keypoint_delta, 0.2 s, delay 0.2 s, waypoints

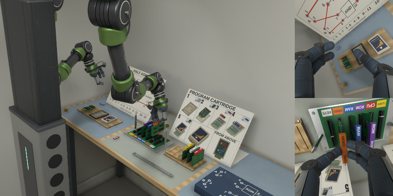R 101 818 1529, -4 99 12, -66 -11 74, 5, tips 0 -11 144, 12 11 146, -12 12 146. L -243 681 1775, 36 75 56, 13 56 -82, 37, tips 0 28 146, 12 -26 147, -12 -26 147. Base. Camera 1754, 2 41 91, 100 -5 0

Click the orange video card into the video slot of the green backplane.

R501511505488500499493501490t500531480i500471484m500473485 L500499499499498503500503496t500500500i500500500m500500500 B500500500
